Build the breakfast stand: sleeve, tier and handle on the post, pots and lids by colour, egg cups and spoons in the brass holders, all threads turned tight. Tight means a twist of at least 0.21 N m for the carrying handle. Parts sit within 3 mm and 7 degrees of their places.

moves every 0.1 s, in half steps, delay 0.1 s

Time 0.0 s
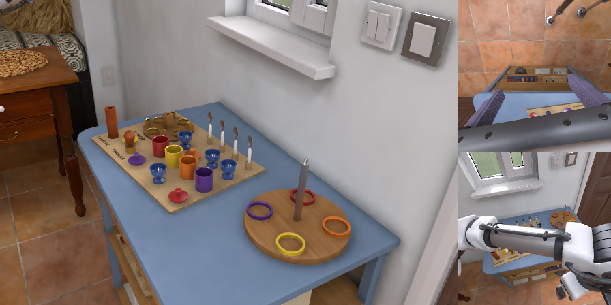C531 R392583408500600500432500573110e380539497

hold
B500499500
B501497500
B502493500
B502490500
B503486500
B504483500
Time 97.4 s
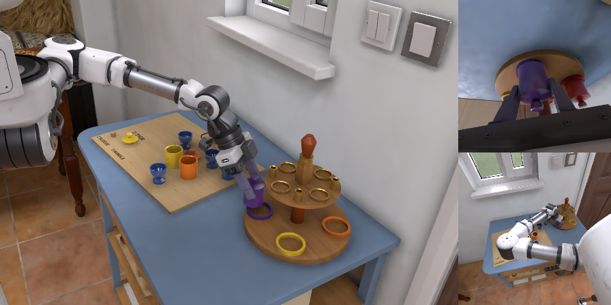C531 R523643440546587481537500593048e408578476

R515504491
hold
hold
hold
R498502498
R500506498
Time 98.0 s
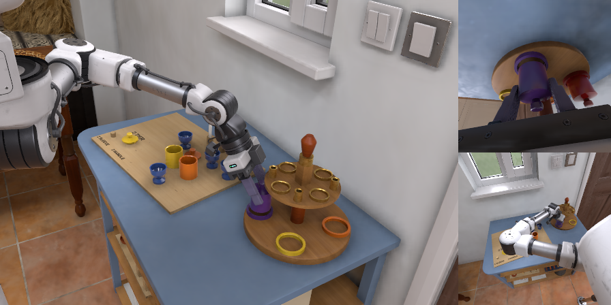C531 R526644438546587482537500593048e413579477

R500510500
R500510500
R500508500
R500508500
R500508500
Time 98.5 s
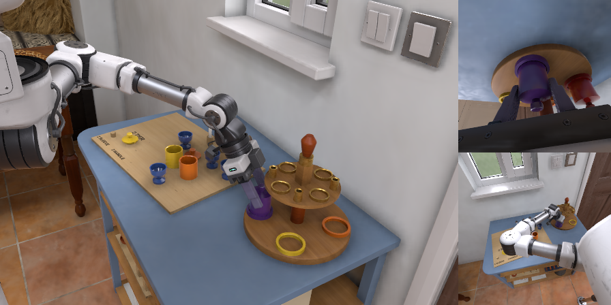C531 R526647438546587481537500593048e413581477

R500508500
R500506500500500500514
R500504500
hold
hold
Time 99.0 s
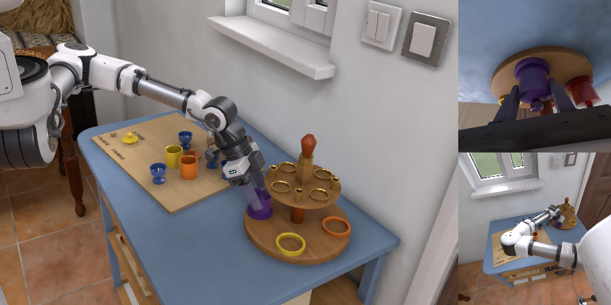C531 R526648438546587481537500593058e413582477

hold
hold
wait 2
R477488510
R452474522500500500468
R428468543
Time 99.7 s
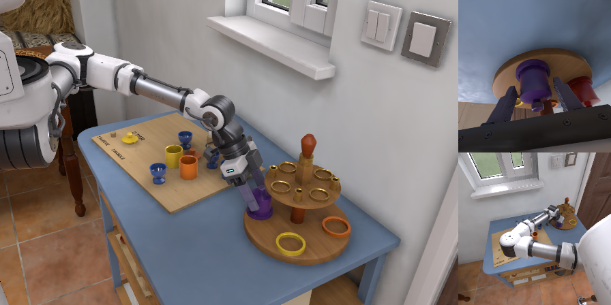C531 R521646440546587482537500593062e408580476

R415470556
R408476568
R408482574
R413490580
R415496582e414488461
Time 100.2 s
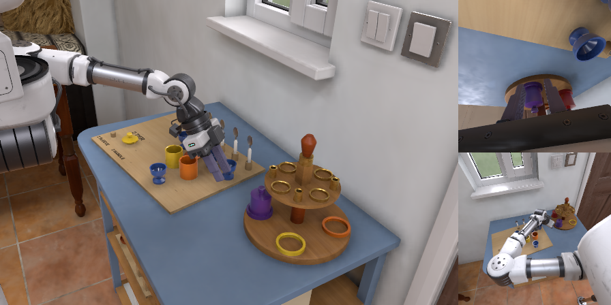C531 R498640457546587482537500593030e380580468

R415498582e424486461
R415498584e432498460
R415500584e440512461
R415498584e451512464
R415498584e461510469
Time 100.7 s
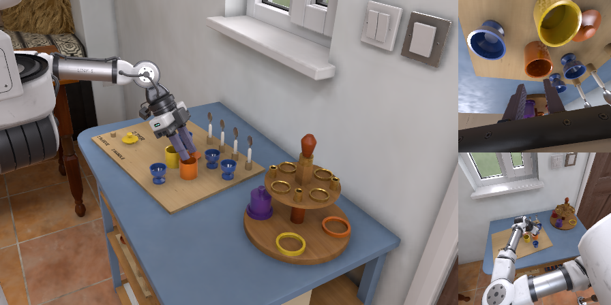C531 R478640477546587482537500593030e366579459

R417498584e470508475
R417500584500498500500e472506476
R415500584e480510482
R415498584e487510487
R417498584e493506493
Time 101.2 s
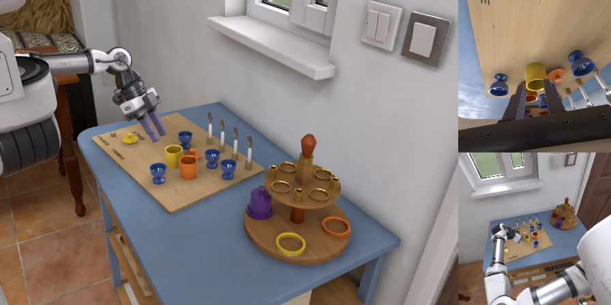C531 R453639501547587482536500593030e357582452

R417506582e500506500
R417508584e504502504
R422518575e511512509
R436526566e513514509
R458534544
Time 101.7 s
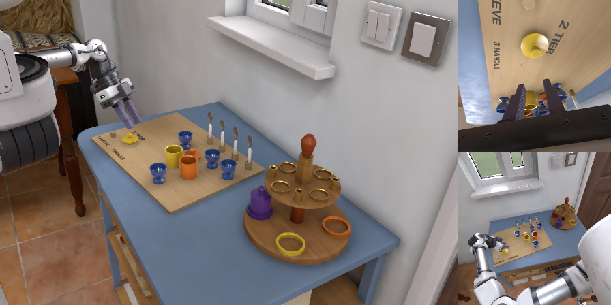C531 R433642520547587482536500593030e359585453

R478534524
R493520509
R498508502
hold
hold
R500512500
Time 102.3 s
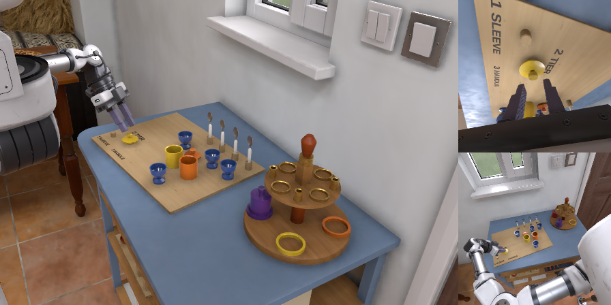C531 R430647523546587482536500593030e360587454

R500522500
R502528500
R502526500500500500478
R500520500
R500512500
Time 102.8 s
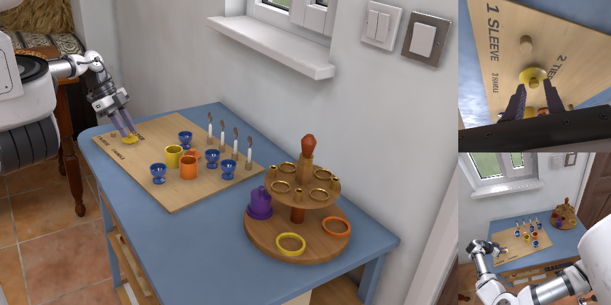C531 R430652523546587482536500593028e361591454

hold
R500504500
hold
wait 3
R502480498500496500500e494482499
R509456493500494500500e487470493
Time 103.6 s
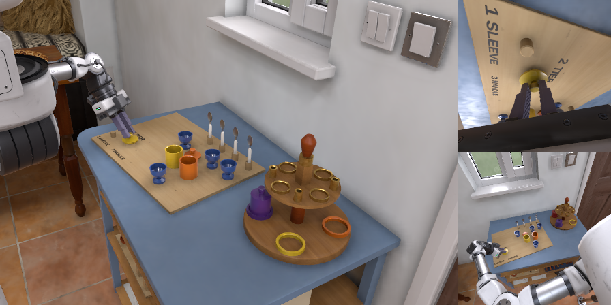C531 R430652523547587482535500594016e361590454

R530438475502490500500e481462490
R552438457500486500500
R567448444500482500500
R577460437500482500500e485474487
R578466433500484498500e491472493
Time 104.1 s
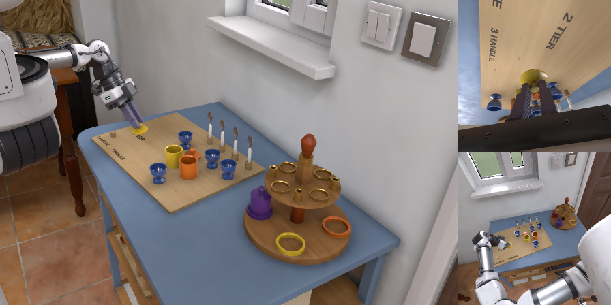C531 R443638512548587489523500597016e356582450

R580468433500484498500e496468500
R580472433498482498500e504466504
R578478435498484500500
R567498444500486500500
R552520455500488500500
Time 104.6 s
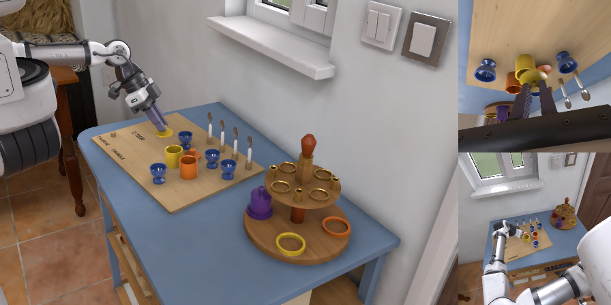C531 R464633496549587496509500600016e357574451

R530536473
R511534491e505510506
R502520500e498504500
R498506502500498500500
hold
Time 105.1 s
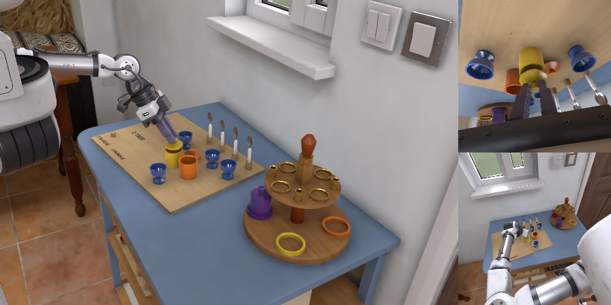C531 R468639492550587497505500600016e358576453

hold
R500500500
hold
R500502500
R498506500
R498510500
R500512500
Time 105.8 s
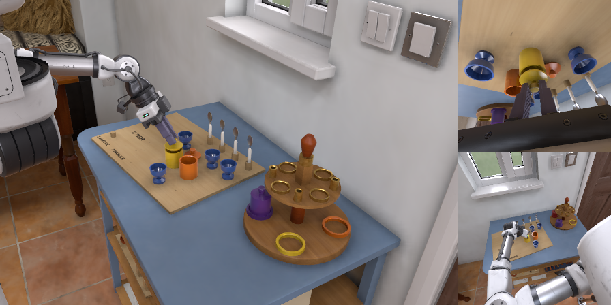C531 R467640493549587497505500600016e358576453

R500512500
R500510500
R500508500500500500540
R500504500500500500540
R500502500500500500540
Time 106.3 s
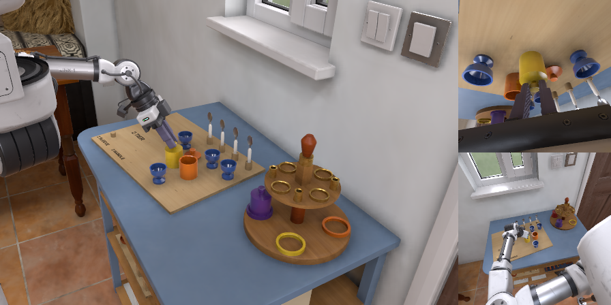C531 R467642493550587497505500600016e358577453

R500502500500500500540
R500500500500500500536
hold
hold
hold
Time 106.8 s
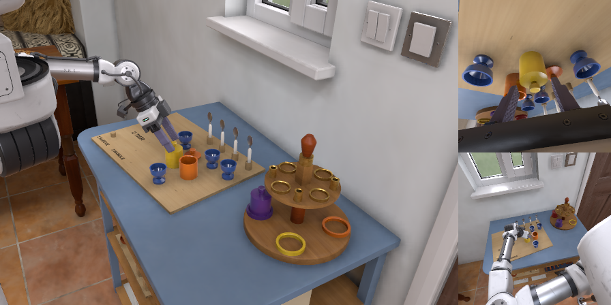C531 R467642493550587497505500600056e358578453

hold
hold
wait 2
R502516500
R504530500
R506538499e507516505
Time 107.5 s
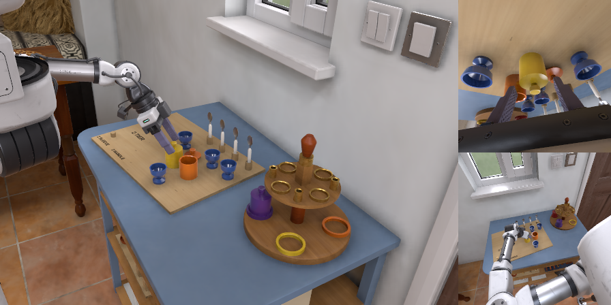C531 R468645492550587497505500600063e359579453

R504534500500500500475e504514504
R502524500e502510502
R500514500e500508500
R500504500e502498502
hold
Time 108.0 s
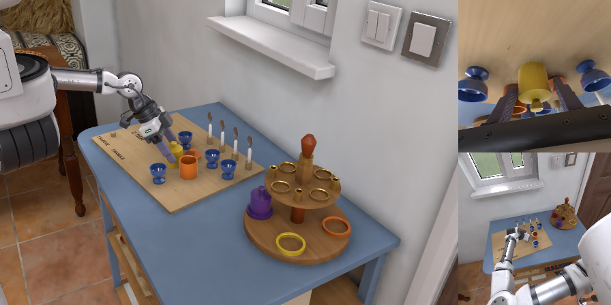C531 R468651493550587497505500600049e360582454

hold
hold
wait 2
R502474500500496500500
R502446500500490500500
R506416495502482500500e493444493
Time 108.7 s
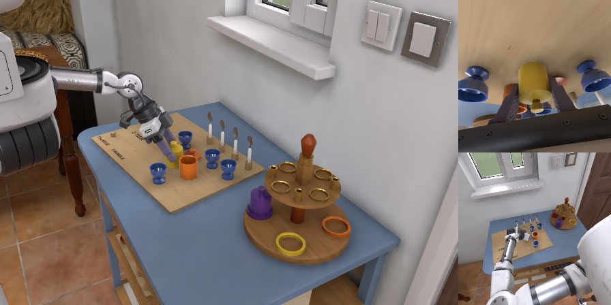C531 R469648492549587498503500600049e359579454

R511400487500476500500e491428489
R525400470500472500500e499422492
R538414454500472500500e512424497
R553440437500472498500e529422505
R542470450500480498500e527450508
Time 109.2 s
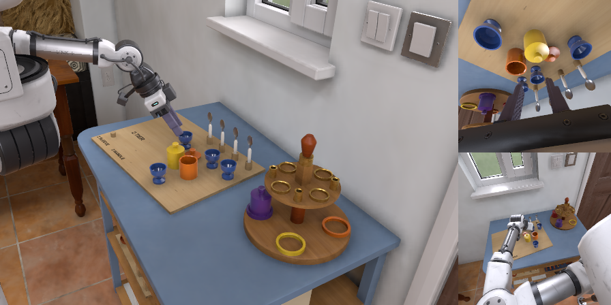C531 R475624485549587510481499598038e361559452

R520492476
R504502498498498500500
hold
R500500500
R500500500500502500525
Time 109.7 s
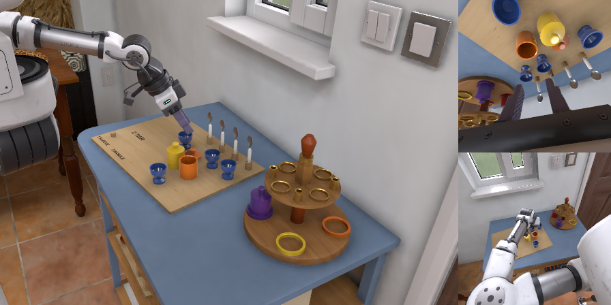C531 R479622480548587513474500597038e363556453

R495504509500508500500
R487506517500514500500
R480510524500522500500
R475512530500528500500
R473514533500530500500e488542499
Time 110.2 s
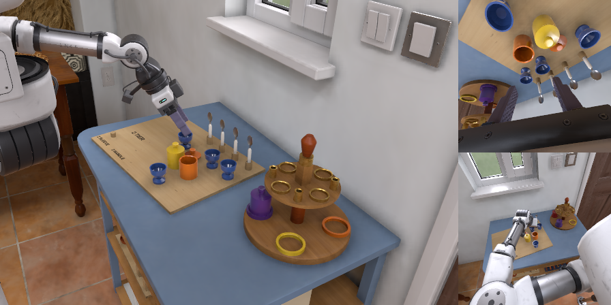C531 R476624484549587507486500599063e360563453

R475518532500530500500e492536501
R478528528500530500500
R482540522500530500500
R487546511502524500500
R494546505502516500500
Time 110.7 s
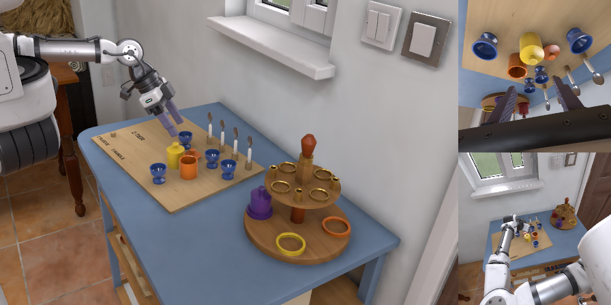C531 R470631491550587493513501599063e360575454

R498528500500508500500
R500512500
hold
hold
R500514500e500498504
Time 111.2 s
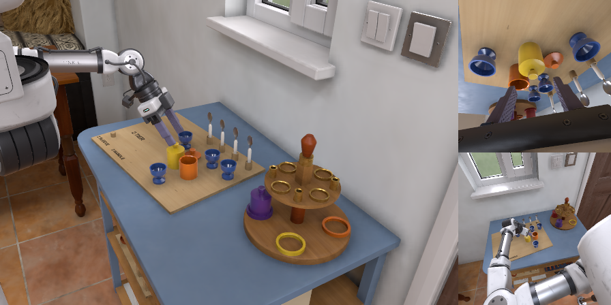C531 R470636491549587491518500598063e360578455

R500530500
R500546500
R500554500
R500552500
R500540500500500500475e506516503
